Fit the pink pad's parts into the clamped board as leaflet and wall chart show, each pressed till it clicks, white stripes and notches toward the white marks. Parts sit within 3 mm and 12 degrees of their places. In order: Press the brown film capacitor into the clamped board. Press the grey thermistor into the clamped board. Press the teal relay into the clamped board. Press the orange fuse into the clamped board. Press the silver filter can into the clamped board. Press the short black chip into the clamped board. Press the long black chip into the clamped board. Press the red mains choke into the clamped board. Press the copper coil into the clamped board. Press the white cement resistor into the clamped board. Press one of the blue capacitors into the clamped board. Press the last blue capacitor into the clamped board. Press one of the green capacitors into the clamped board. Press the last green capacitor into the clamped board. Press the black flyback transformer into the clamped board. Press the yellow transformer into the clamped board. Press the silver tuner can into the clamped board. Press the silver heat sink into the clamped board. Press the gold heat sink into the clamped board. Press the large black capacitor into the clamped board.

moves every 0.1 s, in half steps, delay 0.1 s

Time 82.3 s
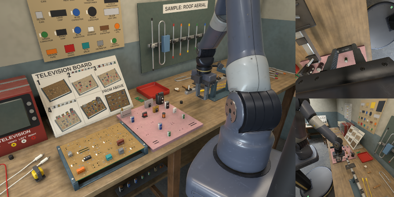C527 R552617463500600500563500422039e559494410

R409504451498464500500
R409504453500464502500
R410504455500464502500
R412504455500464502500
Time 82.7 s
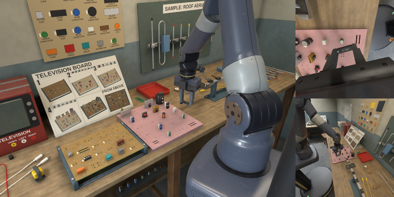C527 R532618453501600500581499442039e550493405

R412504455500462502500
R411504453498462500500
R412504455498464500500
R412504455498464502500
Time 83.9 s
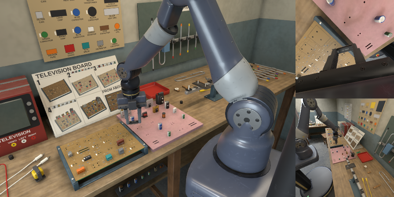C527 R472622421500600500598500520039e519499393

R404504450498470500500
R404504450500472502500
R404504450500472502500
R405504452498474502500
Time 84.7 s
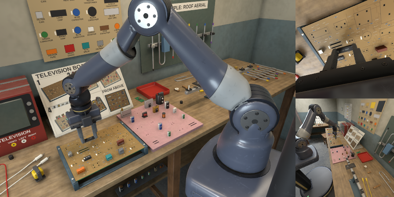C527 R432625400501600500583499555039e496515384

R477532489
R493524495
R502512500
hold
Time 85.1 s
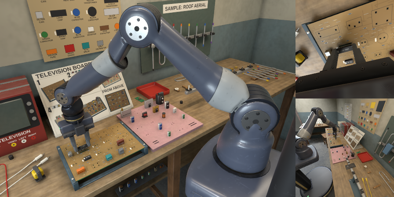C527 R429631398500600500583500556039e493520383

hold
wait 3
R505498503
R507496503
hold
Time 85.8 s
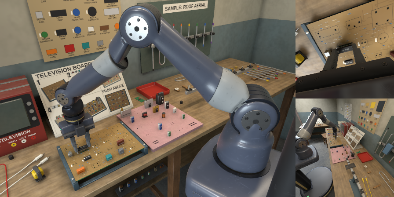C527 R429631399500600500583500556039e493519384

hold
hold
R502504500498500500500
R502508500
R502508502
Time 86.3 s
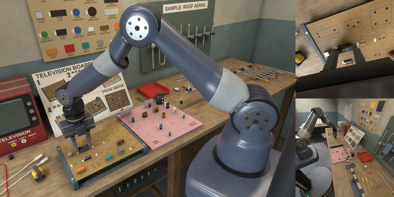C527 R429632399500600499583500556039e493520384

R502508500
R502508500
R502506500
R502504502
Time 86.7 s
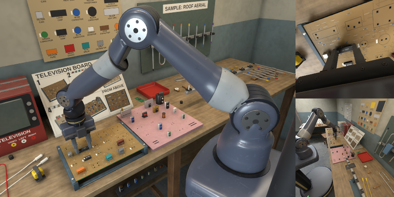C527 R429634399500600499583500556039e492521384

R502504500
hold
R502502500
R502500500
R502498500
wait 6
R502498500500500500514
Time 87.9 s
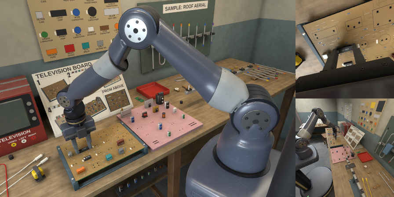C527 R429634399500600500583500556039e492521384

R502498500500500500507
hold
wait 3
R504476501
R510456508500500500490
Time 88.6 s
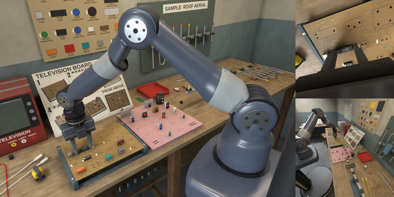C527 R429633399500600500583500556046e493520384

R535462535
R560482564
R571494576
R573496576
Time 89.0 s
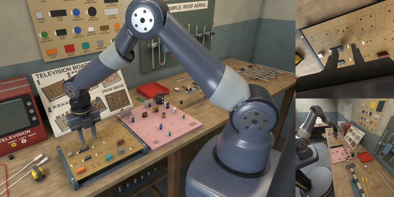C527 R438627408500600499583500556036e500513389

R575496577
R575496577
R576498579
R574496580
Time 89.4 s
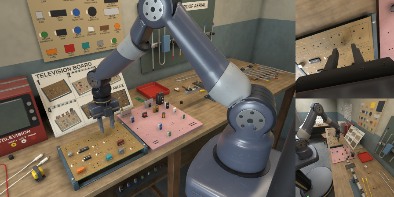C527 R454627425500600499583500556036e508509398

R573498578
R573498576
R573496576
R573496576
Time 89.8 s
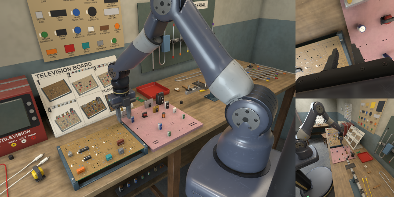C527 R469627443500600499583501556036e516508407

R572498574
R568500571
R554506557
R540516542
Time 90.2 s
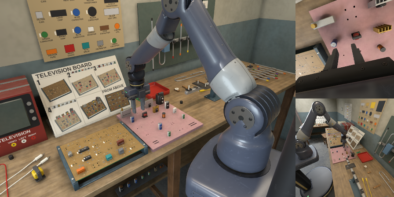C527 R484627459500600499583501556036e523509415

R521520520
R507520505
R502512500
hold
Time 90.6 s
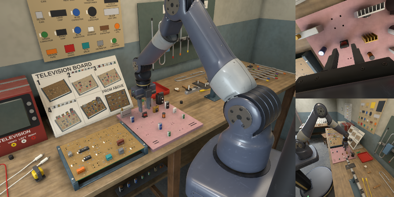C527 R488631463500600499583500556036e523511418

hold
hold
R500510498500498500500
R498520498
R498526498
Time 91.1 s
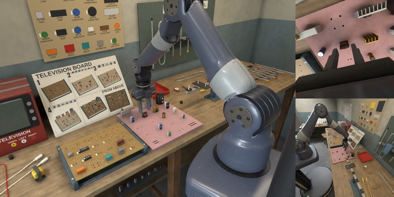C527 R488633463500600499582500557036e523512419

R500524500
R502518500
R502510500
hold
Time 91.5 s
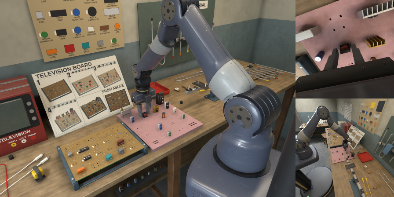C527 R487637463500600499582500557036e521515421

hold
R502498500500500502464
hold
R502498500500500500500
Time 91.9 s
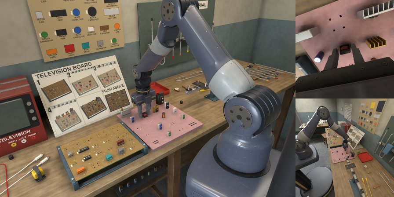C527 R487638463499600500582501557027e521515421

hold
hold
hold
R502476498
R499450494
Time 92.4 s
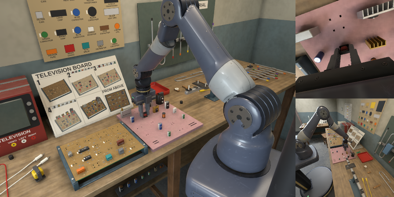C527 R487637463500600499582500557025e522514420

R487436472
R475438444
R462454423
R457476411
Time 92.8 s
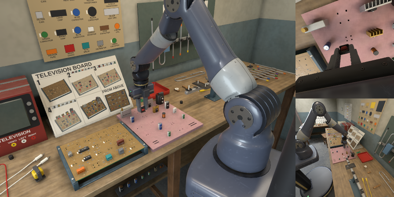C527 R483624455500600500582500557025e523505410

R454488406
R454494408
R454498408
R454498408
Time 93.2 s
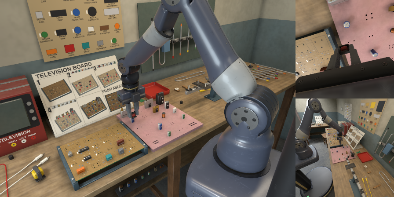C527 R473622434500600500582500557025e518502399

R454498406
R456500405
R453500404
R454498406
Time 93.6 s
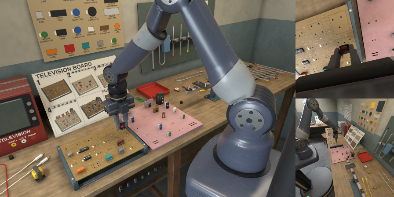C527 R463622413500600500582500557025e513501388

R454498408
R454500406
R457502409
R458504415
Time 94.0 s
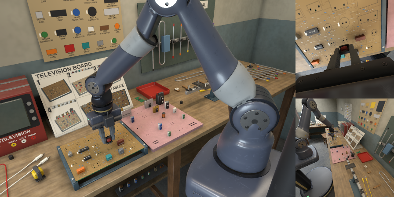C527 R453623393500600500582500557025e508503378

R468516431
R477528452
R488528474
R498522490
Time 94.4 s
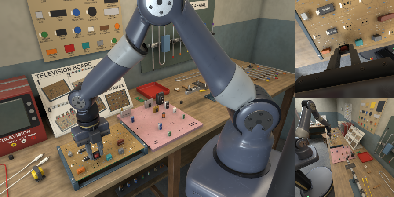C527 R446627379501600500582500557025e502507373

R502512500
hold
hold
R502498502
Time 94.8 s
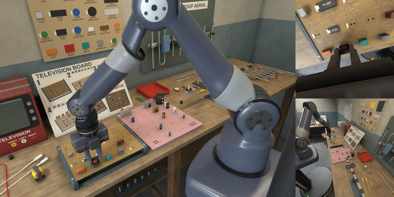C527 R446630379500600500582500557025e501508373

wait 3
R502502502
R502504502500502502500
R502506502
R502506502
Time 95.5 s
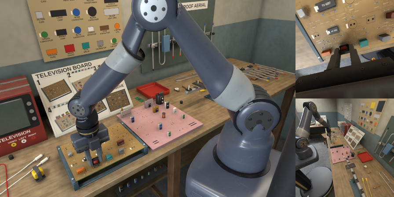C527 R446631379499600500583501556025e501508373

R502508502
R502506500
R502506500
hold
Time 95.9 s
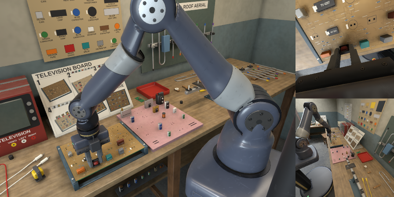C527 R445632379499600500583500556025e500509373

hold
R502500502500500500500
R502498502
R502496502
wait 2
R502496500500500500514
R502496500500500500511
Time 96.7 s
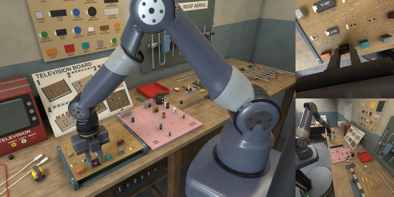C527 R445632379500600500583500556025e500509373

hold
hold
R502500502
hold
hold
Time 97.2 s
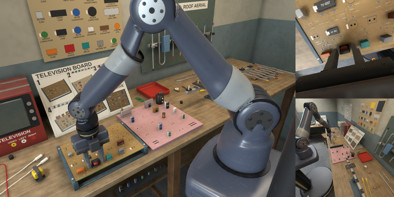C527 R445632379500600500583500556036e500509373

hold
R502474500
R504446501
R511426512
R525424527500500500490
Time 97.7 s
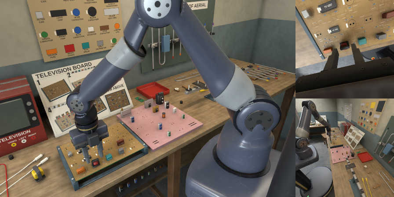C527 R446622380500600500583500556036e506504373

R545452551
R562488572
R569506585
R571508584
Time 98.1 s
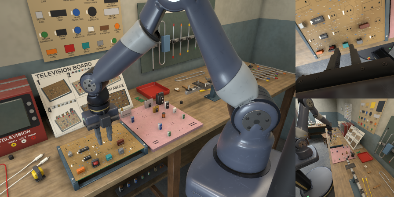C527 R458617394500600500583501556026e515498379

R571510584
R570510582
R570510582
R570512582
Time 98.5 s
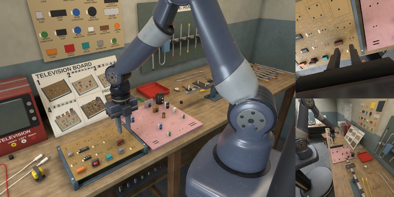C527 R473620413499600499583501556026e521496388

R571512584
R571512584
R570510582
R570510582
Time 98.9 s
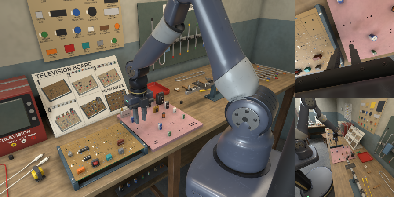C527 R488622431499600499583501556026e527497398

R571512584
R568512583
R568510581
R564512575
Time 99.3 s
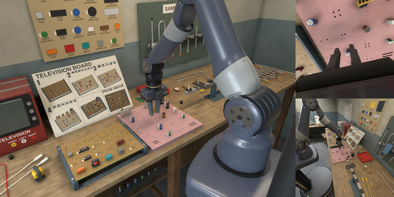C527 R503625449499600499583501556026e533499408

R552516564
R537524547
R520524524
R508522506
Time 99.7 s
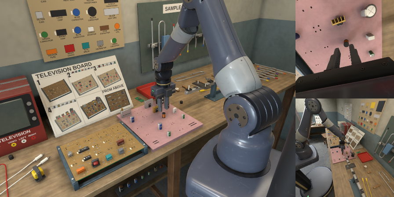C527 R511630460499600499583501556026e536503416

R502512500
R500504498500500498500
hold
hold
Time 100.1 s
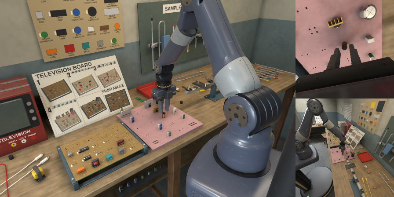C527 R511631460500600499583500556026e535505418

hold
R500510500500500502500
R500520500
R502524500
R502524500
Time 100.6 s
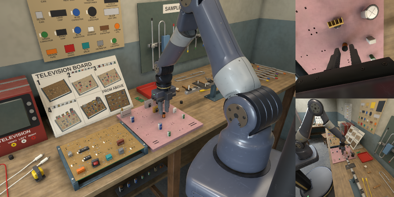C527 R511634460500600499583501556026e534506420

R500518500
R500510498
R502502498
hold
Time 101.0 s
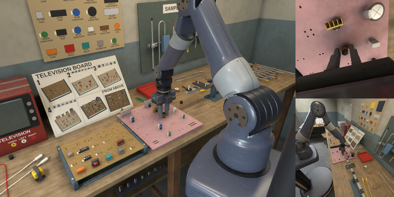C527 R511638460500600499583501556026e533508421

R502498500500498500474
hold
R500500500
hold
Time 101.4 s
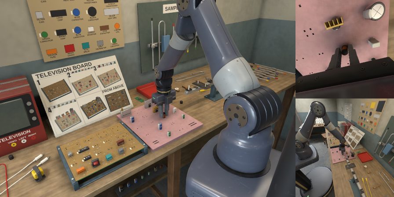C527 R511638460500600499582501557015e533508421

hold
hold
R500478498
R496456493
R476454468
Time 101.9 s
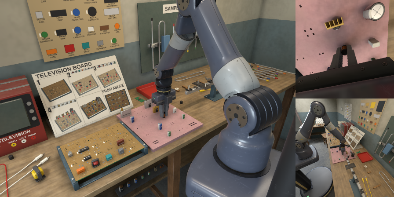C527 R511635460500600499582501557014e535505418

R456466440
R442478425
R439486422
R439490422
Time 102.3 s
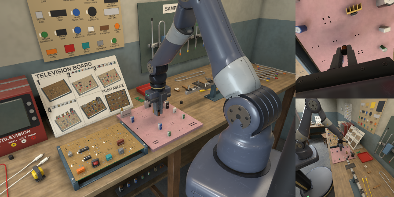C527 R501628447500600500582500557014e530500408

R439490420
R439490420
R439490422
R444492425
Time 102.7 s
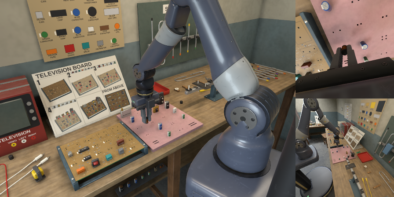C527 R487626429500600500582500557014e524499398

R444494427
R453504439
R465514453
R482518475
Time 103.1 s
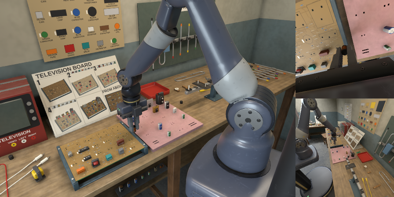C527 R476626414500600500582500557014e518499391

R494516493
R500510500
hold
R502500500
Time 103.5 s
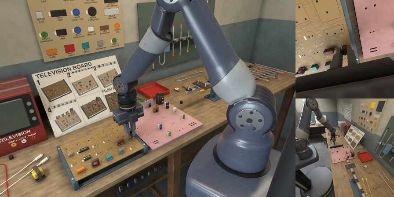C527 R474629412500600499582500557014e516501391

hold
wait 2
R502502502500502500500
R502506502
R500508500
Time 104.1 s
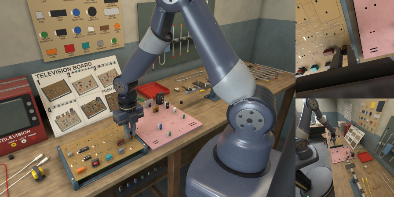C527 R474630412500600499583500556014e515501392

R500508500
R502508500
R502506500
R502506500
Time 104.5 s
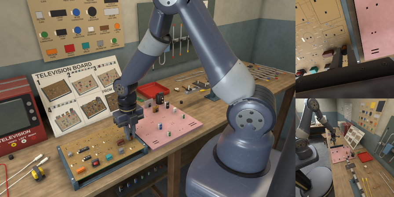C527 R474632412500600499583500556014e514502392

R502504500
R502502502
R502500502
R502498502
hold
R502496502
hold
hold
R502498500
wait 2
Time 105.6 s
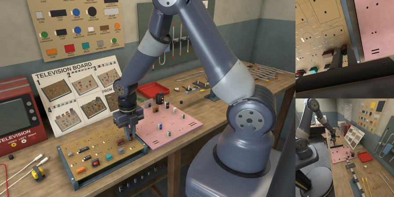C527 R474632412500600499583500556014e514502392

hold
R502498502500500500514
R502498502500500500512
hold
hold
